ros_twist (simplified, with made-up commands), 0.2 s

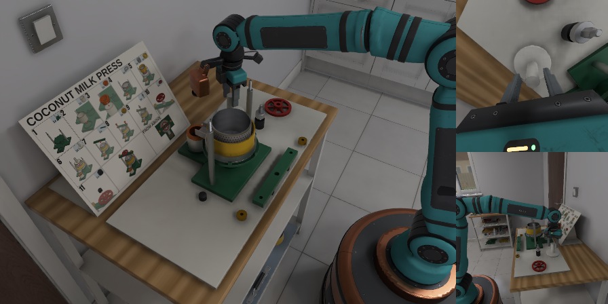R 768 120 83, 0 0 -100, -93 37 0, 46. Camera 183 838 792, 44 -53 -72, -77 -64 0

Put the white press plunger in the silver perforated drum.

twist: {linear: {x: 0.000, y: 0.000, z: 0.000}, angular: {x: -0.02, y: 0.03, z: 0.00}}
gripper: {position: 0.006}
